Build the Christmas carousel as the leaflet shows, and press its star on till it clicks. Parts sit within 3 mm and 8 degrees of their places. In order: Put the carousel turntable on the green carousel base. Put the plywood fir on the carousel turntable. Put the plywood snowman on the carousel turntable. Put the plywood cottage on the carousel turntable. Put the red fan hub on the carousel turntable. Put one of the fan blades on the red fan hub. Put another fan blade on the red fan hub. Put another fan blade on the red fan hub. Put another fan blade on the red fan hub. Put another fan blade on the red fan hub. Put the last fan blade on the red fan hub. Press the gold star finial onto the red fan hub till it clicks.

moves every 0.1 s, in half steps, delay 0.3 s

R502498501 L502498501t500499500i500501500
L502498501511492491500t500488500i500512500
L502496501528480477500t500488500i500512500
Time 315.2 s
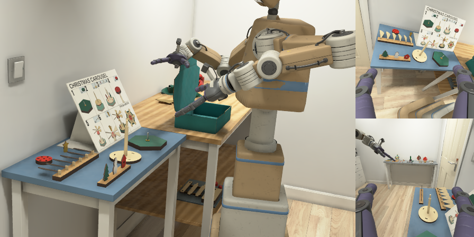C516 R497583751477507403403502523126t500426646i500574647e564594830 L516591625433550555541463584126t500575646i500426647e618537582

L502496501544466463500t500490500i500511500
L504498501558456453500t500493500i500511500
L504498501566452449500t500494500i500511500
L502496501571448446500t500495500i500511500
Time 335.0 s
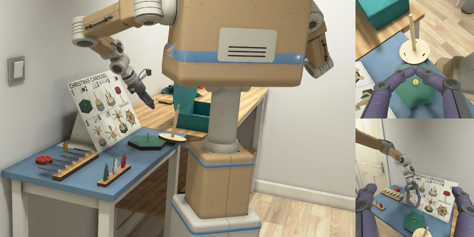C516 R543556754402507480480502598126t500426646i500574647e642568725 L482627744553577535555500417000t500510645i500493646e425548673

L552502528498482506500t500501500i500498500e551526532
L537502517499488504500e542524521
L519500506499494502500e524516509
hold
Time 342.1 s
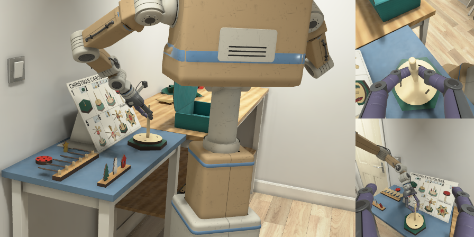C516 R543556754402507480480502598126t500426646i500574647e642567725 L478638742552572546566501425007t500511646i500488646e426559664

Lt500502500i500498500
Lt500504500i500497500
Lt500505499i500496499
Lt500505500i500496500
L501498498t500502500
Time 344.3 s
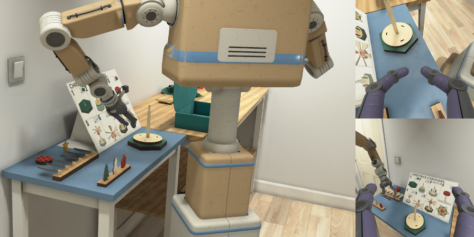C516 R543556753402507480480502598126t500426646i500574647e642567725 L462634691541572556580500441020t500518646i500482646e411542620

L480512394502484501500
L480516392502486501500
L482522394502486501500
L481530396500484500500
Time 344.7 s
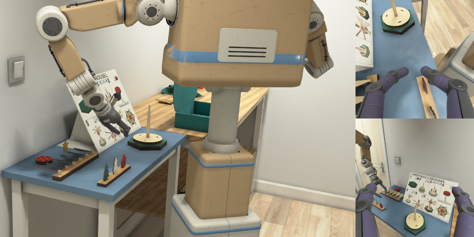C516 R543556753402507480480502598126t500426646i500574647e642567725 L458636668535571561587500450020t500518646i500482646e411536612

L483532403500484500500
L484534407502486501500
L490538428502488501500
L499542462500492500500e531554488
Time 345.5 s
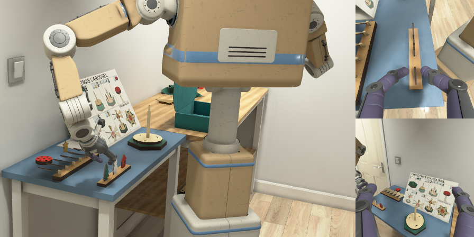C516 R543556753402507480480502598126t500426646i500574647e642567725 L450649630524571567594500467020t500518646i500482646e420551602

L502500501
hold
hold
hold
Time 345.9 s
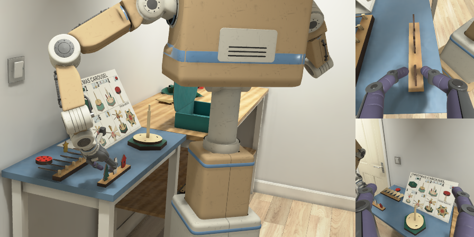C516 R543556753402507480480502598126t500426646i500574647e642567725 L451655632522571567595500468020t500518646i500482646e423556602

hold
L502498499
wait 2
Lt500496500i500505500
hold
Lt500496500i500505500
Lt500496500i500505500
Lt500496500i500505500
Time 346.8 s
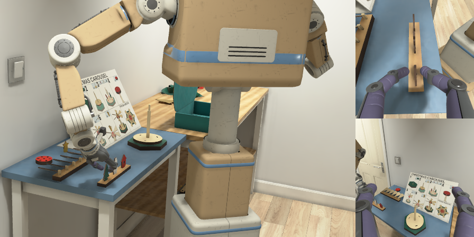C516 R543556753402507480480502598126t500426646i500574647e642567725 L451655632522571567595500468016t500516646i500484647e423556603

Lt500496500i500505500
Lt500496500i500505500
Lt500496500i500505500
L502490501t500496498i500507497
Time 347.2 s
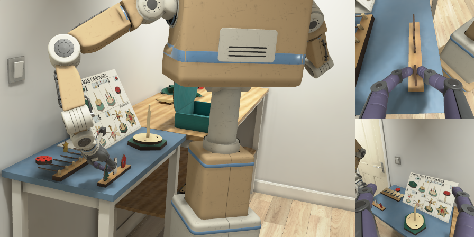C516 R543556753402507480480502598126t500426646i500574647e642567725 L451655632522571567595500468005t500511646i500490647e423556603

L501478502t500487493i500521488
L501468519500496500500t500478487i500533478
L500460548499490502500t500476485i500535475
L498452575501486502500t500476486
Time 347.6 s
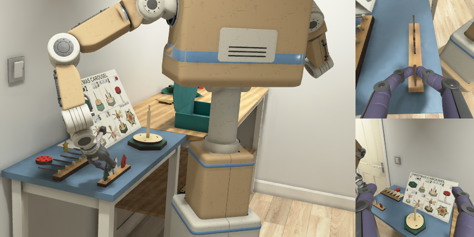C516 R543556753402507480480502598126t500426646i500574647e642567725 L451654633522571567595500468000t500509646i500493647e423556603

L501450588501484502500
L505454593501482504500
L513460596501482504500
L522470601501482502500
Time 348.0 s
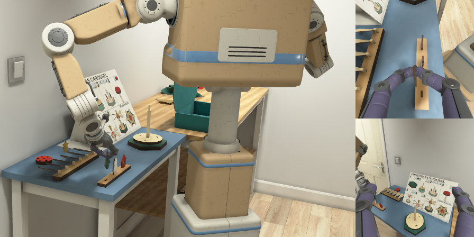C516 R543556753402507480480502598126t500426646i500574647e642567725 L450646645516571568597502476000t500507645i500494646e418548605

L531482599501482502500
L537488599501482504500e517562532
L542494596501482504500
L545496599501480504500
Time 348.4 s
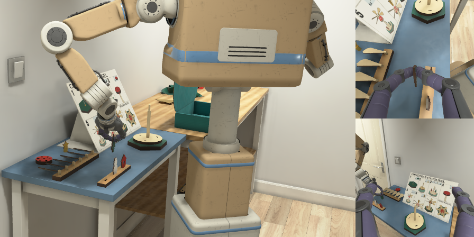C516 R543556753402507480480502598126t500426646i500574647e642567725 L453639666504572570599504490000t500507645i500494646e416547609

L544498597501480504500
L544498597501482504500
L544498597501482504500e570580567
L544498597501482504500e581576577
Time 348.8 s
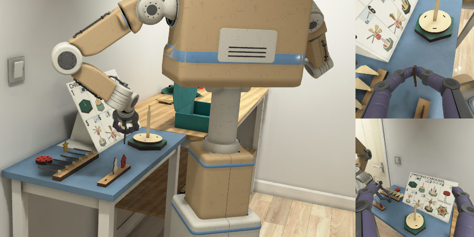C516 R543556754402507480480502598126t500426646i500574647e642568725 L462638688492571570600507504000t500507645i500494646e421562616

L545498595499482504500e590566577
L549500592499482504500
L556504590501480504500e620550572
L566510587503480505500e640542563
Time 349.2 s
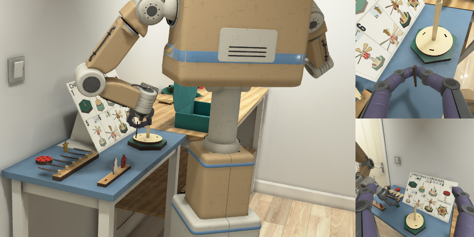C516 R543556754402507480480502598126t500426646i500574647e642567725 L471638709481571568598511517000t500507645i500494646e436580630

L573516576501482504500e643526558
L571518563499482504500e626506559
L563516554501486502500e604490556
L545514539501490502500e575486541
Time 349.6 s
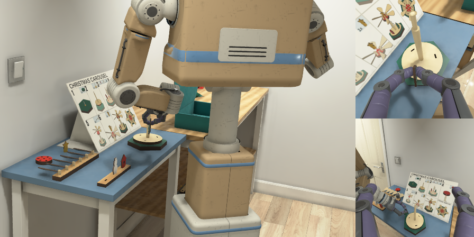C516 R543556754402507480480502598126t500426646i500574647e642567725 L483640729469570565594513531000t500507645i500494646e462591644

L520514518500494500500
L503512503
hold
hold
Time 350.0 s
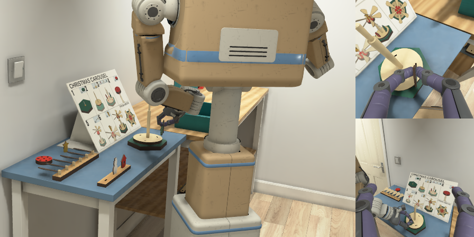C516 R543556754402507480480502598126t500426646i500574647e642567725 L495644739461569561590516540000t500507645i500494646e485590655

hold
hold
hold
hold
L495496496
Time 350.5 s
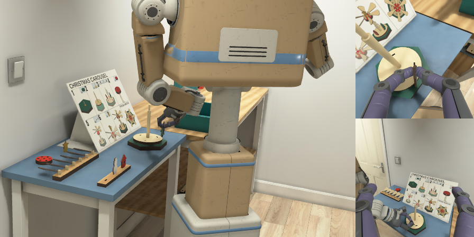C516 R543556754402507480480502598126t500426646i500574647e642567725 L495646739461569561590515540000t500507645i500494646e486590656

hold
hold
hold
hold
Le490498514
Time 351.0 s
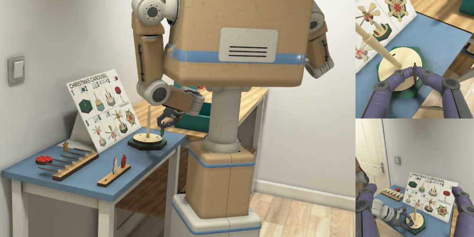C516 R543556754402507480480502598126t500426646i500574647e642567725 L495646739461569561590515540000t500507645i500494646e486590656

Le482496520
L491502508501498502500
L487508523500496506500
L483508530e508488528
L481506528499500502500
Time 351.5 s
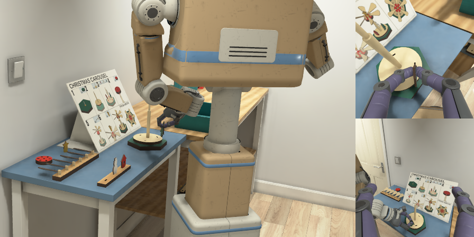C516 R543556754402507480480502598126t500426646i500574647e642568725 L495646739461569561590515540000t500507645i500494646e483590657

L482504520
L489504507500500500500
L498502501e498498508
hold
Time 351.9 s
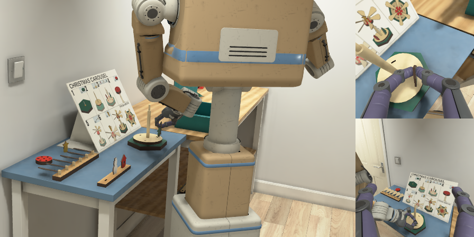C516 R543556754402507480480502598126t500426646i500574647e642567725 L491648746458568560589519542000t500507645i500494646e485588662

L501500498
L502500499
L504498499e497496510
Le493496510
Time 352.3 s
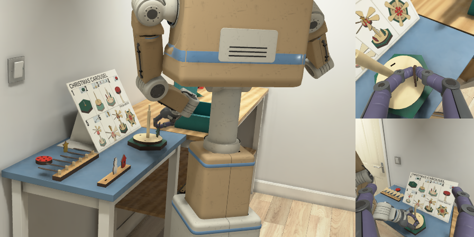C516 R543556754402507480480502598126t500426646i500574647e642568725 L490649747457568560589519542000t500507645i500494646e484587663

L497498497502500494500
L493498496506500487500
L492498493507500483500
L492498493507500483500
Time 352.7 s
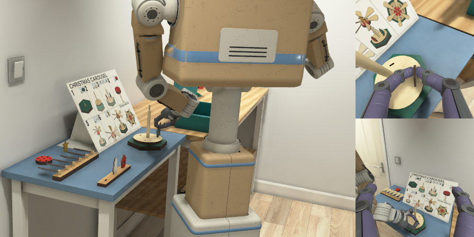C516 R543556754402507480480502598126t500426646i500574647e642568725 L491649747457568560589519542000t500507645i500494646e484587664

L491500495506500487500
L493500496505500491500
L495502496
L497504497
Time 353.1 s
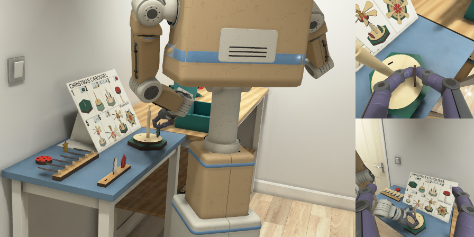C516 R543556754402507480480502598126t500426646i500574647e642568725 L490649747464569563590508543000t500507645i500494646e478589660

L497504497
hold
hold
Lt500478487i500533477
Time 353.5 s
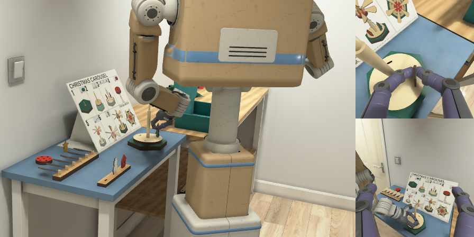C516 R543556754402507480480502598126t500426646i500574647e642568725 L489650746467570564590504543000t500507645i500494646e476590658

Lt500489495i500518491
Lt500501500i500500501
Lt500502500i500498500
Lt500504500i500496500
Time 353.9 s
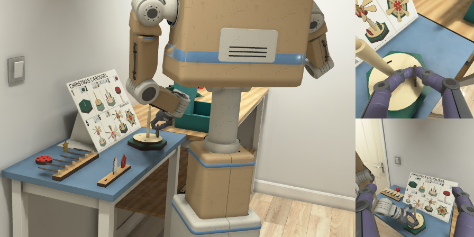C516 R543556754402507480480502598126t500426646i500574647e642568725 L489651746467570564590503543000t500508645i500494646e476590657

Lt500508500i500490499
Lt500509500i500490500
Lt500505500i500493500
hold
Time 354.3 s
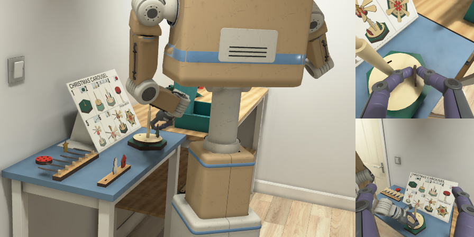C516 R543556754402507480480502598126t500426646i500574647e642568725 L489651746467570564590504543005t500512645i500490646e476590657

L503486490t500500501
L508468480i500497501e486500498
L508458461500504500500i500499501e470500489
L500460439500508500500e459502477
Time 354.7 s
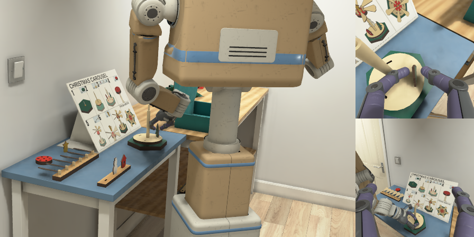C516 R543556754402507480480502598126t500426646i500574647e642568725 L489650746467570564590504543019t500518645i500483646e476590658

L487474419500512500500e440504457
L471492403500518500500e420500434
L461502394500522500500e405492419
L459504394501522498500e406480417
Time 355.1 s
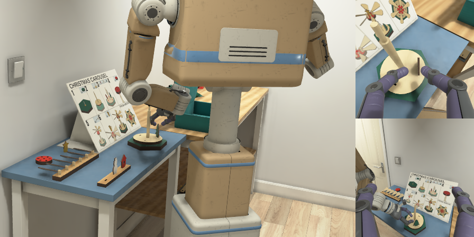C516 R543556754402507480480502598126t500426646i500574647e642567725 L490643737470570565592503539020t500519646i500482647e470590655

L457504393500524500500e406466417
L460504396500524500500e410454425
L460506396501524498500
L459506394501524498500
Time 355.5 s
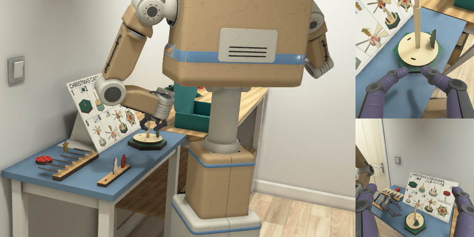C516 R543556753402507480480502598126t500426646i500574647e642568725 L482643715482570569597502524020t500519646i500482647e452588639

L459504394500524500500
L460504396500524500500
L460506396499524498500
L460506396499524498500
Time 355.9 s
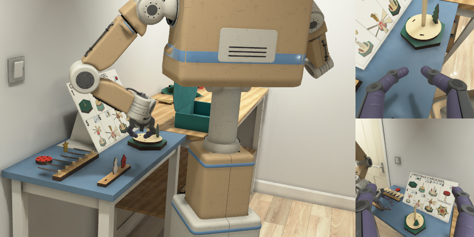C516 R543556754402507480480502598126t500426646i500574647e642567725 L473645693494570571600502506020t500519646i500482647e433577623

L462504399500522500500
L460504396500524500500
L462504399500524500500e480454483
L463504401501522498500e487464488
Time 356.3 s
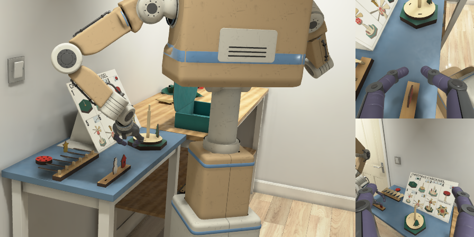C516 R543556753402507480480502598126t500426646i500574647e642567725 L465646671508571570599501488020t500519646i500482647e422561613

L471514424501518498500
L485528460500512500500
L497536491
L504534507500502500500
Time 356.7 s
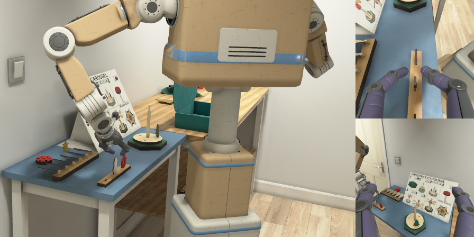C516 R543556753402507480480502598126t500426646i500574647e642567725 L457648650520571568596500472020t500519646i500482647e418551608

L506522508
L503508503
L502500501
hold
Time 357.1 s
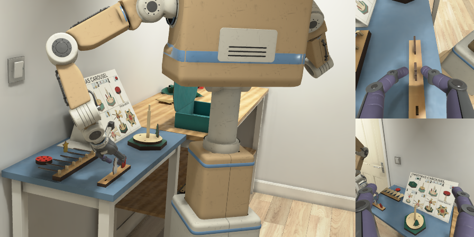C516 R543556753402507480480502598126t500426646i500574647e642567725 L456655648523570567595500468020t500519646i500482647e420555608

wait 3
L504498499
hold
hold
Lt500498500i500502500
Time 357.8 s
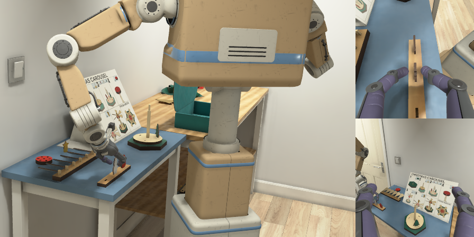C516 R543556753402507480480502598126t500426646i500574647e642567725 L456656648523570567595500468020t500519646i500482647e421556608

Lt500494500i500506500
hold
Lt500494500i500506500
Lt500494500i500506500
Lt500494500i500506500
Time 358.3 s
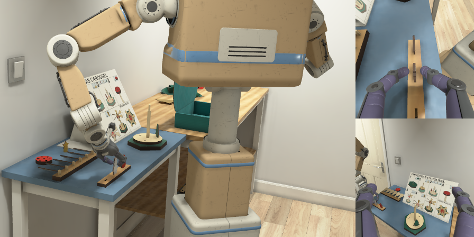C516 R543556753402507480480502598126t500426646i500574647e642567725 L456656648523570567595500468016t500516646i500484647e421556608

Lt500494500i500506500
L500490500t500494497i500509496
L501478502t500485492i500523487
L497474522500502500500t500477485i500535476
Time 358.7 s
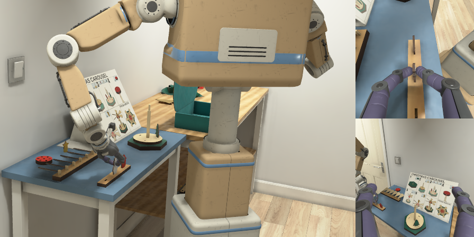C516 R543556753402507480480502598126t500426646i500574647e642567725 L456656648523570567595500468002t500509647i500490647e421556608

L490478553499504498500t500475484i500536474
L484482581497508497500i500537475
L482482595497510497500
L483480599497508495500
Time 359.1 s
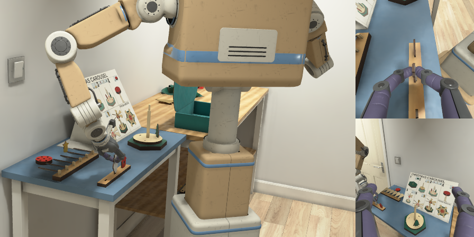C516 R543556753402507480480502598126t500426646i500574647e642567725 L456653650523570567595500468000t500506646i500492647e419553609

L483482597497508495500
L486482600497510495500
L491484600497510495500e491500545
L496484603497510495500e493506552
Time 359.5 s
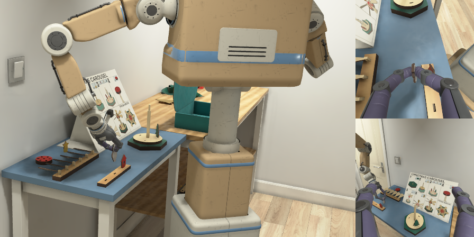C516 R543556754402507480480502598126t500426646i500574647e642567725 L452649670528571564593497463000t500506645i500492646e414548615

L500488604497508497500e498514556
L509490603497508497500e504522564
L514492600497510497500
L518492599497510497500
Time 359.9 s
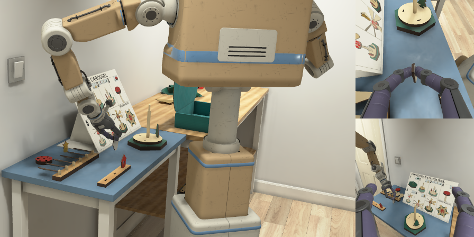C516 R543556753402507480480502598126t500426646i500574647e642567725 L450646692536571561590493456000t500506645i500492646e412548624

L522494599497508497500
L528496600499508496500
L529498597497508497500
L527496590497508497500
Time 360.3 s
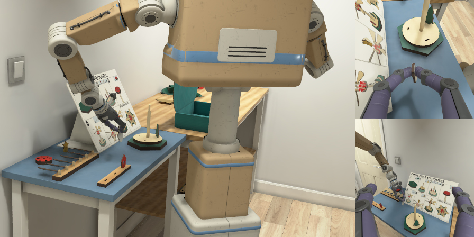C516 R543556754402507480480502598126t500426646i500574647e642567725 L453645714542571557586489450000t500506645i500492646e414552638

L523494578499506498500
L518500551
L516506522500502500500
L510506503
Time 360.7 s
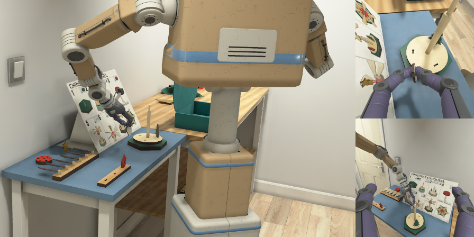C516 R543556754402507480480502598126t500426646i500574647e642567725 L459645735548571553582485445000t500506645i500492646e421558656

L505502497
hold
hold
L502498501
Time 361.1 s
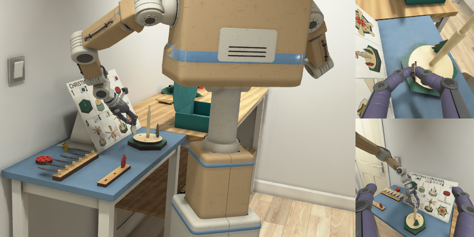C516 R543556754402507480480502598126t500426646i500574647e642568725 L462646743549570551581484444000t500506645i500492646e425560662

L516502509503498505500e509502513
L532504520506494508500e516508517
L532504526
L525504522
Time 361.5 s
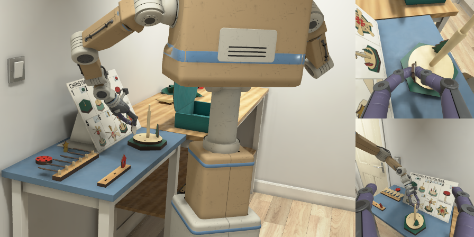C516 R543556754402507480480502598126t500426646i500574647e642568725 L462647743549570552581485444000t500506645i500492646e425560663

L514504515502500501500
L507504506
hold
L498500499
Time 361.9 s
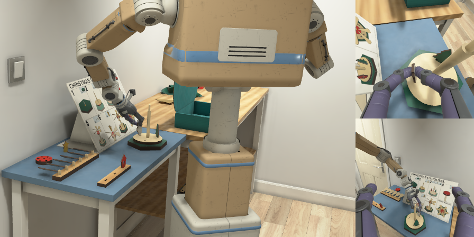C516 R543556754402507480480502598126t500426646i500574647e642567725 L468648748545571554583489445000t500506645i500492646e429562666

L496500499
L498500499
L498498499
L498498499499500502500
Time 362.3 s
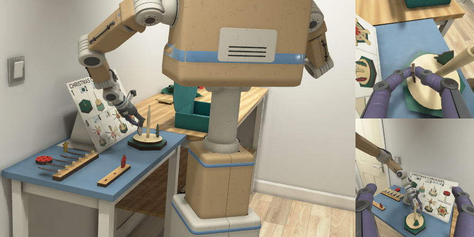C516 R543556753402507480480502598126t500426646i500574647e642567725 L468649749545570555583489445000t500506645i500492646e431562667

L501498496504500507500
L506496493511500514500
L509498492512500514500
L507500492509500513500
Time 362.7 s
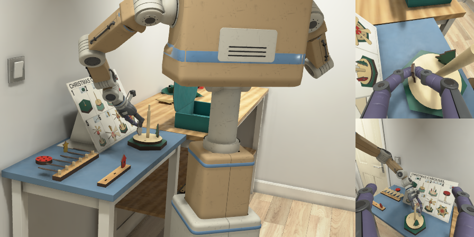C516 R543556754402507480480502598126t500426646i500574647e642567725 L468650749544571555583490445000t500506645i500492646e431562668

L506500493507500511500
L506500495
L506504495503500503500t500477486i500537474
L503504497
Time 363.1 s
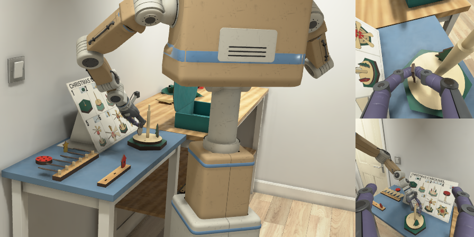C516 R543556753402507480480502598126t500426646i500574647e642567725 L469650748537571560583502445000t500506645i500492646e430563665

hold
hold
hold
hold
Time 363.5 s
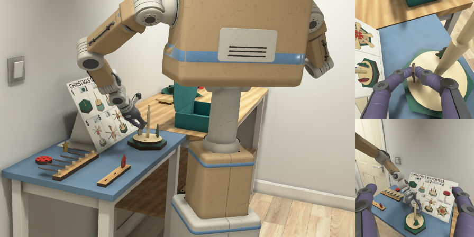C516 R543556754402507480480502598126t500426646i500574647e642567725 L470651748536570561583505445000t500506645i500492646e430565664

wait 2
L498498491500484500500
L498498487500468500500
L497496482500460500500
L499496483500460500500e505516483
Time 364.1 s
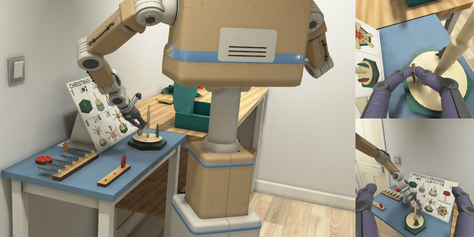C516 R543556754402507480480502598126t500426646i500574647e642567725 L470651748535570562584505446000t500506645i500492646e430565664

L500498485500462500500
L502498486500462500500
L503498484500462500500e523534478
L503498484502462501500
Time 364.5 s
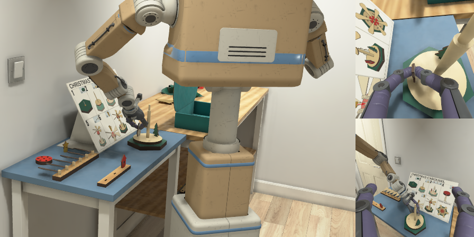C516 R543556753402507480480502598126t500426646i500574647e642567725 L468651745516571569596505472000t500506645i500492646e430568659

L505498483502460501500
L505496485502460501500e543538488
L506498487500462500500e548536494
L506498487500464500500
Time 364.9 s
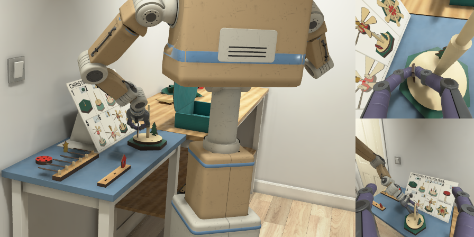C516 R543556753402507480480502598126t500426646i500574647e642568725 L468651742496570571600505500000t500506645i500492646e434574654

L505498491502478501500
hold
hold
L501498498500500500500
